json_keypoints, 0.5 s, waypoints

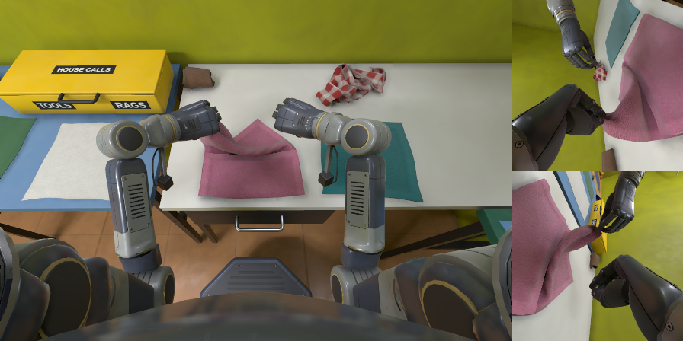R 495 -78 915, 67 4 -74, 18 96 21, 0, tips 13 42 123, 22 51 125, 4 52 126, -13 52 121, -27 53 110. L 485 118 919, 68 -3 -73, -16 97 -19, 0, tips 14 -45 123, 23 -53 127, 4 -44 123, -13 -47 122, -28 -49 109. Base. Head 0 62. Camera 97 0 1400, 47 0 -88, 0 -100 0
{"right": {"points": [414.1, -82.8, 1004.3, 492.9, -88.0, 913.3, 496.4, -68.7, 917.5], "thumb": [13.3, 42.4, 123.4], "index": [22.0, 51.2, 125.4], "middle": [3.6, 51.5, 125.6], "ring": [-12.6, 51.5, 121.5], "little": [-27.3, 53.5, 109.6]}, "left": {"points": [404.1, 121.0, 1007.1, 483.8, 127.5, 917.1, 487.1, 108.1, 920.8], "thumb": [13.8, -45.0, 123.4], "index": [22.9, -53.1, 126.5], "middle": [3.6, -43.9, 123.3], "ring": [-12.6, -46.9, 121.7], "little": [-27.9, -48.8, 109.4]}, "base": [0.0, 0.0, 0.000], "head": [-0.001, 1.083]}

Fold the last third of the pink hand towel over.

{"right": {"points": [449.2, -69.3, 1002.1, 513.5, -93.6, 898.6, 517.7, -29.7, 906.3], "thumb": [14.8, 16.4, 123.7], "index": [20.8, 76.6, 125.3], "middle": [3.6, 76.7, 125.1], "ring": [-12.6, 77.2, 121.5], "little": [-27.3, 79.2, 109.1]}, "left": {"points": [416.3, 126.8, 1001.3, 492.1, 132.4, 908.0, 495.6, 113.1, 911.7], "thumb": [20.7, -82.6, 100.2], "index": [17.9, -25.2, 112.2], "middle": [5.5, -37.0, 118.9], "ring": [-12.5, -46.6, 121.6], "little": [-27.7, -49.6, 109.4]}, "base": [0.2, -0.4, 0.000], "head": [-0.001, 1.081]}
